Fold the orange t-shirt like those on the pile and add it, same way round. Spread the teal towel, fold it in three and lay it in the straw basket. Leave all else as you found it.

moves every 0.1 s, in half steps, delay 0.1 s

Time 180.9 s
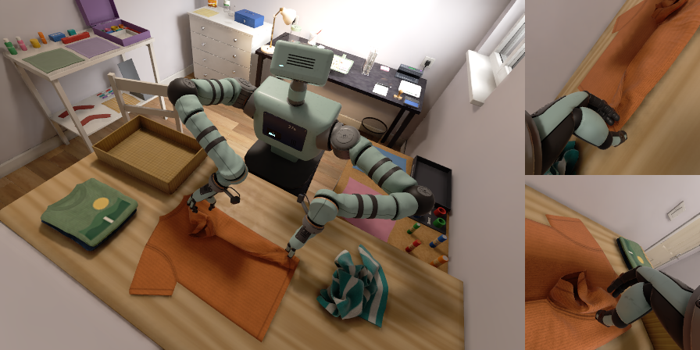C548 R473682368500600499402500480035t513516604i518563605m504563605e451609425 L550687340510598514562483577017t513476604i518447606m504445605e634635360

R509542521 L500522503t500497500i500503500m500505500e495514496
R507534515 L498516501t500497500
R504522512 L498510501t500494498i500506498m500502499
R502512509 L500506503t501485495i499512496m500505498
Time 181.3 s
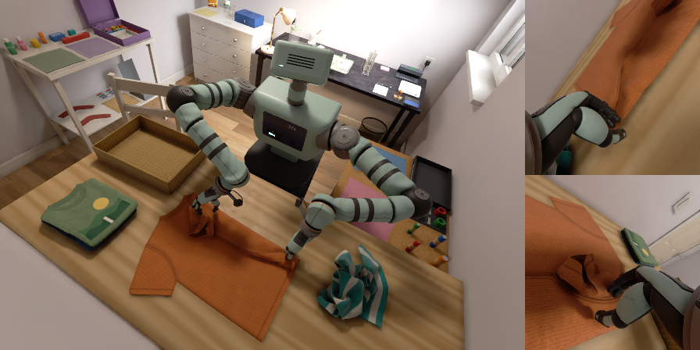C548 R475689371500600500402500480035t513516604i518563605m504563605e450613423 L550691339511598514561482577011t513473604i518450606m504449605e634637360

Lt500501500i500501500m500501500
Lt500496499i500502499m500502499
Lt499506502i501494501m500498501
Li500495501
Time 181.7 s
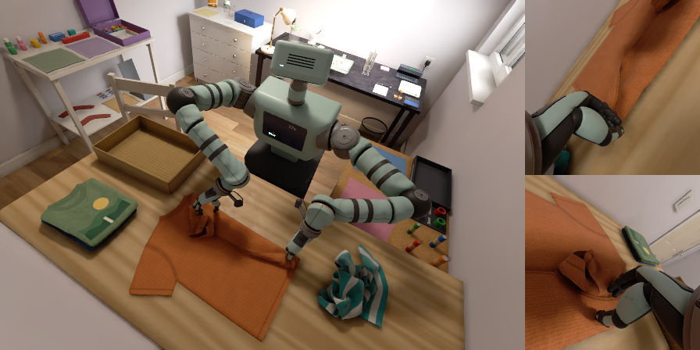C548 R475690371500600500402500480035t513516604i518563605m504563605e450614423 L550692339511598514561483577001t513467603i517455604m504452604e634638360

hold
R497496500 L497496500t500502501i500498501
R494498492 L496496495
R491498485 L493496488
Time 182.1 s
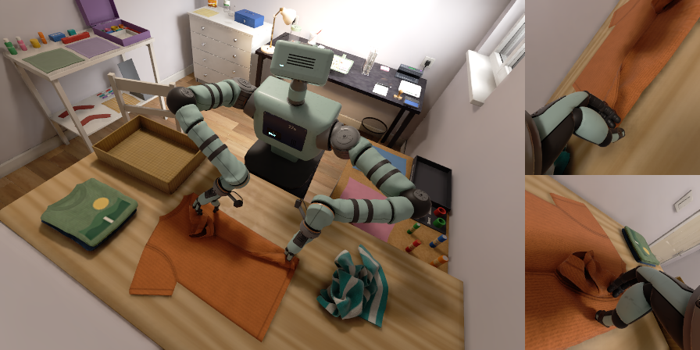C548 R475690370500600500402500480035t513516604i518563605m504563605e450614423 L550691339511598514561483577009t512471604i518450605m504450605e634638360

R487498480 L490498480
R484498477 L487498477
R483498475 L487496477
R483498475 L488496479
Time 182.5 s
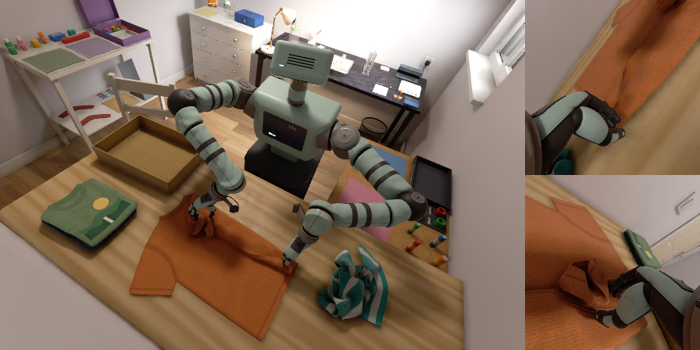C548 R471690364500600500402501480035t513516604i518563605m504563605e451615422 L547692333511598514561482577009t513472604i518450605m504450605e630639358

R485498474 L488496479
R485496474 L487496477
R483496475 L487496477
R484498477 L487498477
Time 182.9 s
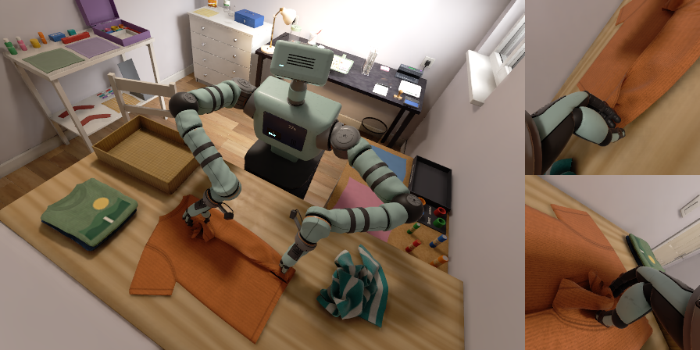C548 R468690359500600500402501480035t513516604i518563605m504563605e452617421 L545691328511598514562482577009t513472604i518450605m504450605e628641357

R484498477 L489498476
R484496477 L490496477
R487496480 L491496482
R491498485 L492496486
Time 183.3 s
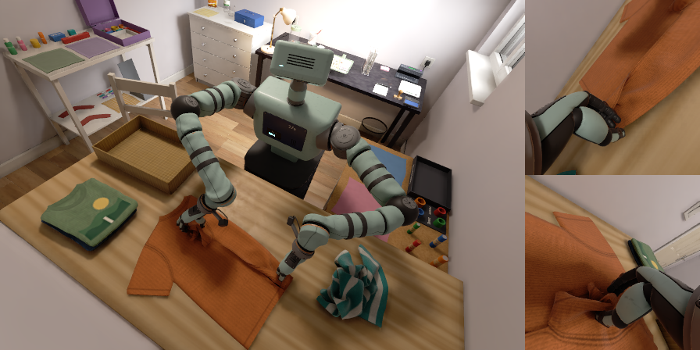C548 R465690352501600500402501480035t513516604i518563605m504563605e454619419 L542692322511598514561482577009t513472604i518450605m504450605e624642355

R491498489 L494496489
R494496495 L496496495
R497496500
hold
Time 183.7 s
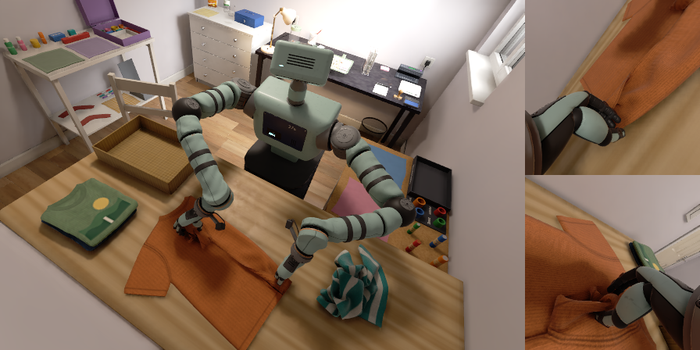C548 R464690350500600500402500480035t513515604i518563605m504563605e455620418 L541691320511598514561482577009t513472604i518450605m504450605e622642355

hold
R496498498 L502498509
R491498492500498500500 L504498515
R486498485500494500500 L509496521
R484498482500492500500 L512496529
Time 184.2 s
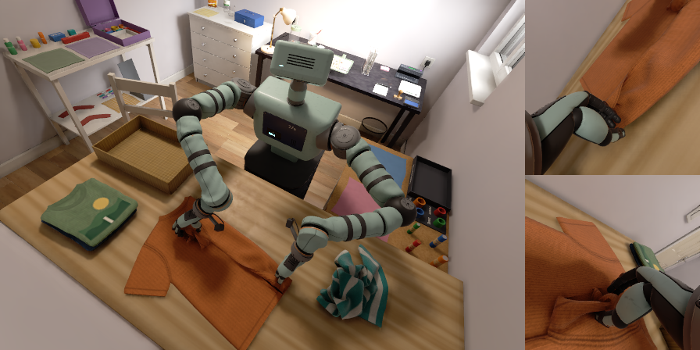C548 R463691349500600500402500480035t513515604i518563605m504563605e455620418 L542692322511598513561483577009t513472604i518450605m504450605e623642355

R484498479500492500500 L512496531
R484498482498494501500 L513496530
R485496484497494500500 L513498530
R486496485499492498500 L512498531
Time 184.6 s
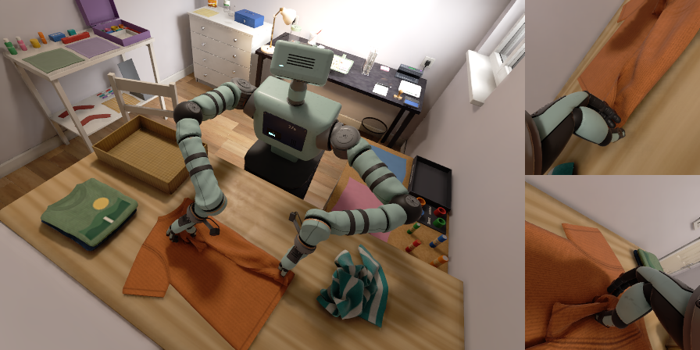C548 R459691344500600500404500474035t513515604i518563605m504563605e456623417 L545692328511599513561483577009t513472604i518450605m504450605e628641357

R486492485500490500500 L511496530
R487486487498488501500 L512496529
R490480487498486501500e494508502 L513496530
R491476489500486500500 L513496530
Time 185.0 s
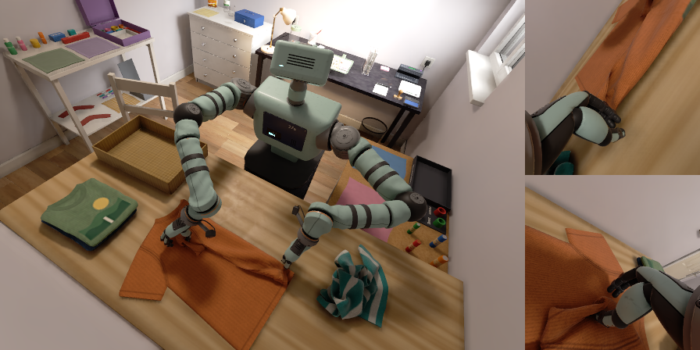C548 R456690340500600500406500467035t513515604i518563605m504563605e456623417 L548692334511599513561483577009t513472604i518450605m504450605e631639358

R489476493500488500500 L511496527
R491474495497490500500 L508496524
R495478496499492498500 L506496518
R497484500500494500500 L505496514
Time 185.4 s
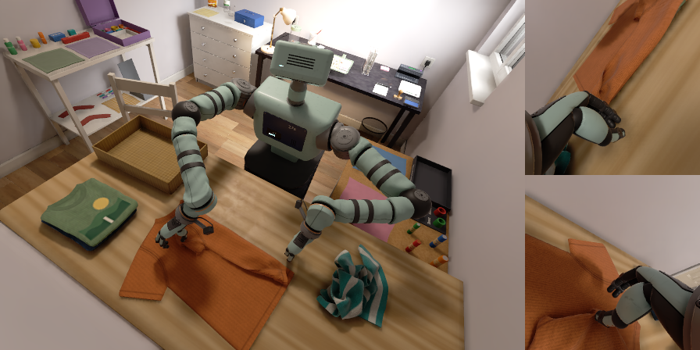C548 R454685337500600500409500458035t513515604i518563605m504563605e454622418 L550691339511599513561483577009t513472604i518450605m504450605e634638360

hold
R498496501
hold
hold
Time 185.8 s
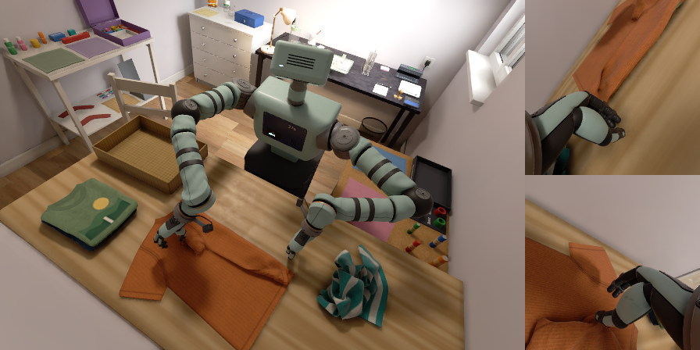C548 R454683337500600500410500456035t513515604i518563605m504563605e454622418 L551691340511598513561483577009t513472604i518450605m504450605e635637361

R502492509500504500500t500499500i500501500m500501500 L497490502498506501500t500501500i500499500m500498500
R504488515500510500500t500497500i500503500m500503500 L494482502498514504500t500503500i500497500m500497500
R506486518500516500500 L490476500496522505500t500504500i500496500m500496500
R509486521500520500500i500503500 L486474498495528506500t500503500i500497500
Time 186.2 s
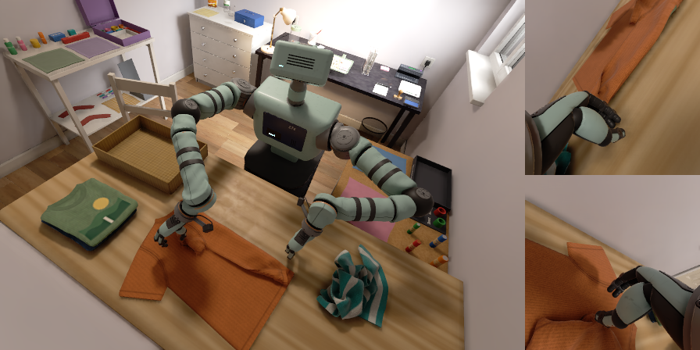C548 R455682338500600500409500459037t513515604i518564605m504564605e454620418 L550690340510599512566484574011t513472604i518449605m504449605e636637361

R511488524500522500500t500497500i500503500m500503500 L483474498495532509500t500505500i500495500m500495500
R511490527500522500500 L482476496495532509500t500503500i500497500m500497500
R511492527500522500500t500495500i500504500m500504500 L481480495495530506500t500507500i500494500m500494500
R514492527500522500500t500498500i500502500m500502500 L477482493495530506500t500502500i500498500m500498500
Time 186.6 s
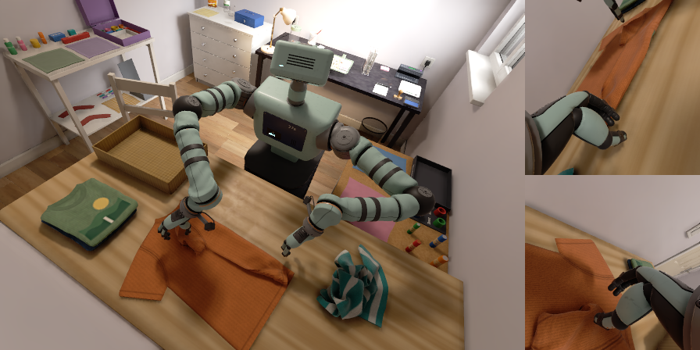C548 R457680343500600500403500476044t513511604i518568605m504568605e456617418 L546684339506600506583492555021t512477604i518444605m504444605e636637361

R514494527500524500500t500495500i500505500m500505500 L475486491495532509500t500507500i500493500m500493500
R515496529502524499500t500498500i500502500m500502500 L475490491495532509500t500502500i500498500m500498500
R516496531502522499500t500494500i500505500m500505500 L474494490496530505500t500507500i500493500m500493500
R517498532500522500500t500498500i500502500m500502500 L472496486497530502500t500502500i500498500m500498500
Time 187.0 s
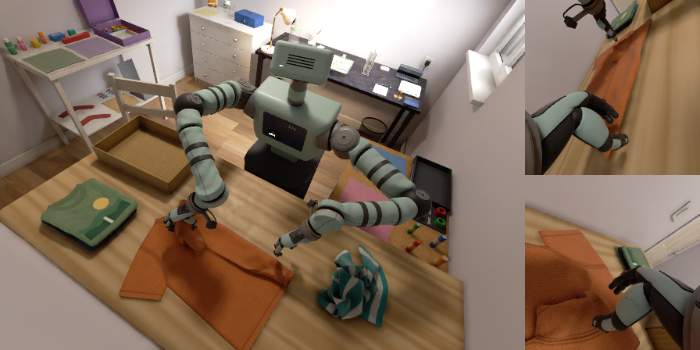C548 R460679348500600500400500492052t513507604i518572605m503572605e457615418 L542682336502600502593498536031t512482604i518439605m504438605e634639360

R520502535500524500500t500494500i500506500m500506500 L464498483497532502500t500507500i500493500m500493500
R522504538500526500500t500498500i500502500m500502500 L457500478498532501500t501502500i500499500m500499500
R523506540502526499500t500494500i500506500m500506500 L455504474500532500500t501507500i500494500m500494500
R522510538502526499500t500498500i500502500m500502500 L456508476500532500500t500502500i500498500m500499500
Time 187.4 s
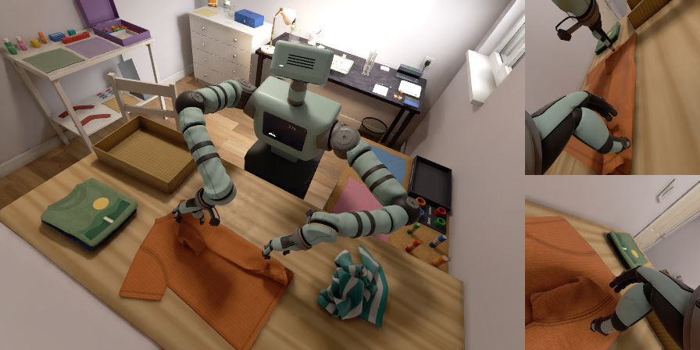C548 R466680356500600499401500513061t513503604i518576605m503576605e458613418 L533683331500600500600500509041t513487604i518434605m504433605e622646355

R519516531500526500500t500494500i500506500m500506500 L464510483498532501500t500507500i500493500m500493500
R513520523500524500500t500495500 L473514491498530501500t500508500i500492500m500492500
R508528517502514499500 L482520499498518501500
R505536509 L489526506
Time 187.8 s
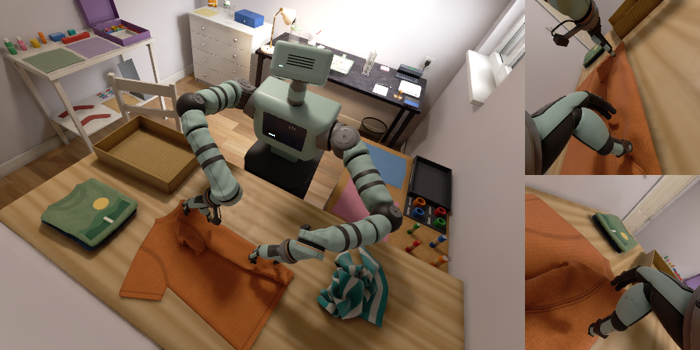C548 R469684362500600499405500530072t512497604i518582605m503581605e459615417 L526686327500600501599500487053t513493605i518427606m503427605e614650352

R502532506 L495526506
R499526506 L498520504
R500512503 L498510504
R498502501
